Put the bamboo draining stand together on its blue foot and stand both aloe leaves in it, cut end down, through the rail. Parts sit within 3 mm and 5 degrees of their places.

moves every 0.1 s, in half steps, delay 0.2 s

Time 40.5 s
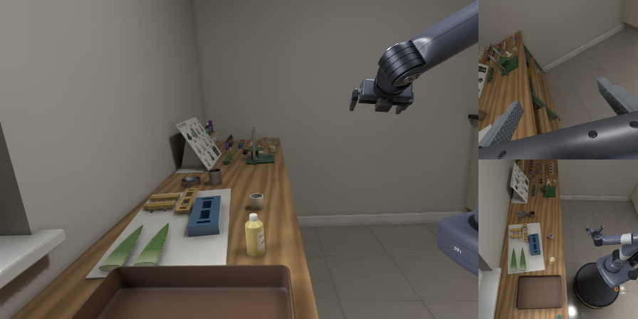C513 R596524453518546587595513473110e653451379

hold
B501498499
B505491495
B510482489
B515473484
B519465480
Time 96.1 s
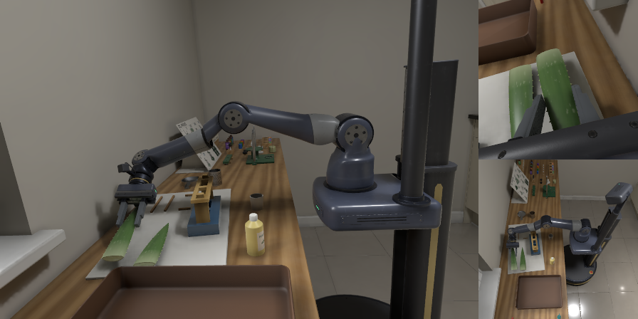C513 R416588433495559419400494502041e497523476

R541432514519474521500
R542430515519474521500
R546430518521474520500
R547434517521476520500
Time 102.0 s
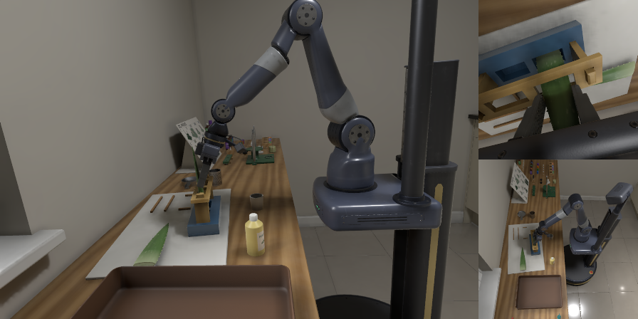C513 R467571457462592492502493400041e549458467

hold
R509498503
R525496505
R536488503496504498500
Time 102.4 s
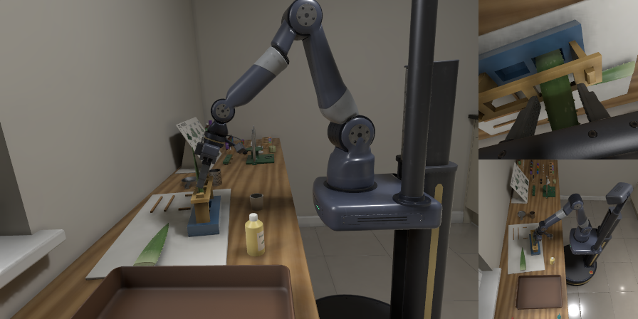C513 R467571457462592492502493400056e549458467

R538476499493508493500
R534464489489514488503
R523452480486518483500
R510446469482520481500
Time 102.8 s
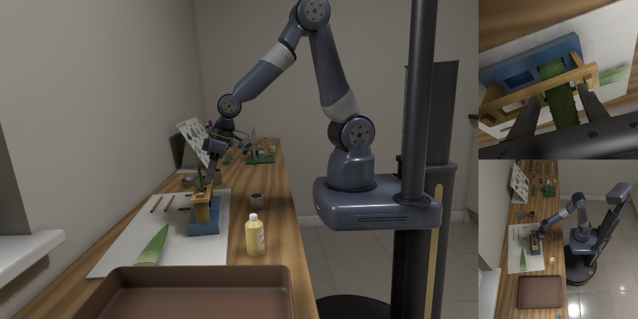C513 R474567457465593491498489401057e555456468

R499442462481524479500
R488442457480524477500
R480448456480524477500
R473456456480524477500
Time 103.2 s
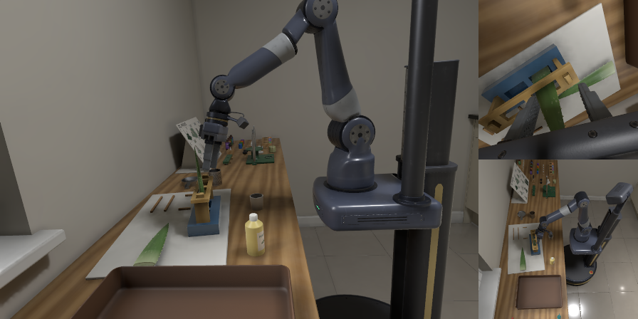C513 R475556450477596483479478405059e560454467

R470464455480524477500
R467472457480524477500
R463480462479524480500
R462490468479524480500
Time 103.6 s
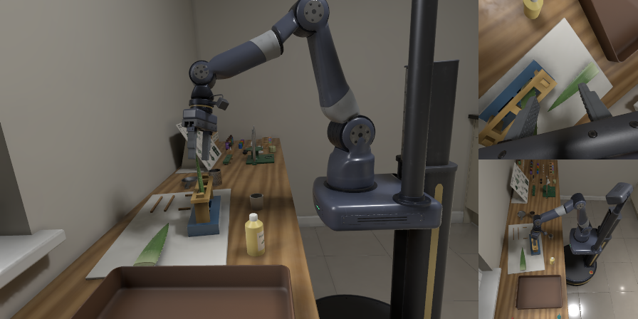C513 R469547440489595472458470414059e554456466

R461500471480526477500
R462510472480524477500
R463518477479524480500
R464524483479524480500
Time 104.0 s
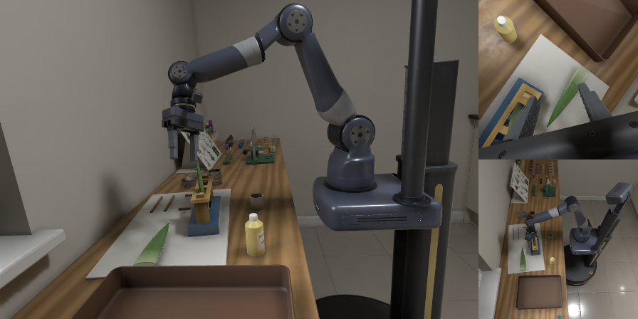C513 R460545433498592460438468429059e542462465

R465532487481526479500
R466540492481524479500
R467546493478524478500
R468550500478524478500
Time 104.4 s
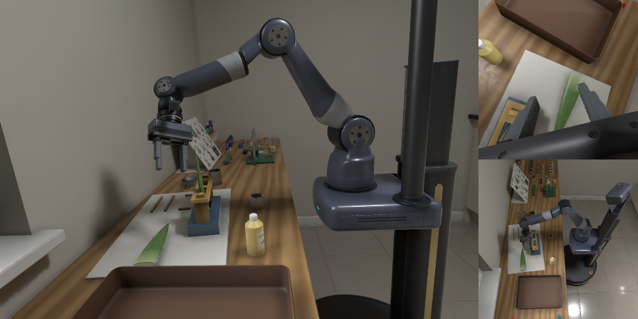C513 R452552429504585447421470446059e530469466

R469556501481526479500
R472562505481526479500
R472568509479524480500
R475570512479524480500
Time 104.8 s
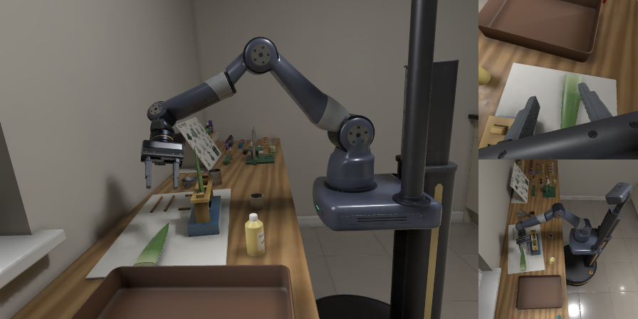C513 R445563428506575434409477466059e518480468

R477572513481524479500
R480572513482522481500
R483568514484520484500
R486558512487518487500
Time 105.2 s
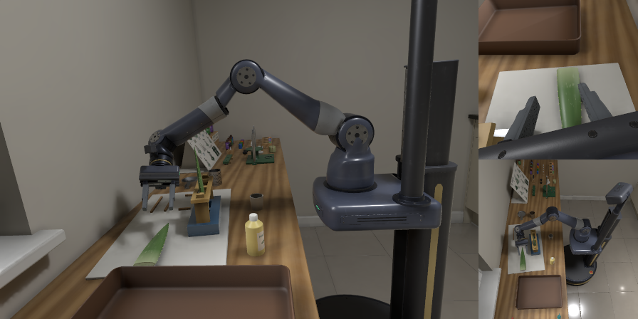C513 R439579431504563423402489486059e508494473

R492552510489514488500
R496540508493510493500
R499530506495506496500
R502518503
